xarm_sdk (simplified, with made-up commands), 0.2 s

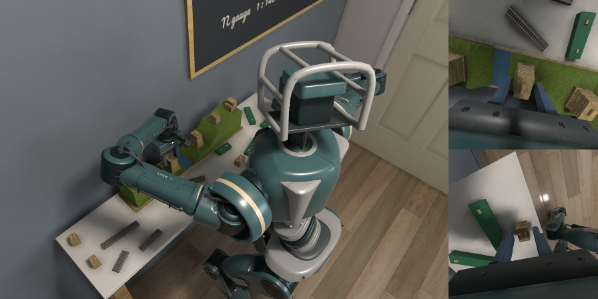R 286 -395 32, 0 0 -100, -99 15 0, 39. L 462 92 70, 0 0 -100, 0 100 0, 47. Base. Camera -200 566 1034, 42 -51 -75, -74 -67 3
right.set_servo_cartesian([285.6, -395.2, 32.0, 180.0, 0.1, -98.6])
right.set_gripper_position(302)
left.set_servo_cartesian([462.5, 91.9, 70.1, 179.8, -0.1, 179.9])
left.set_gripper_position(362)
base.move(0.0, 0.0, 0.0)

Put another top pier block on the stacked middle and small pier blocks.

right.set_servo_cartesian([285.6, -395.2, 22.0, 180.0, 0.1, -98.7])
right.set_gripper_position(0)
left.set_servo_cartesian([462.4, 91.9, 71.1, 179.9, 0.0, 180.0])
base.move(-0.3, 0.1, 0.0)
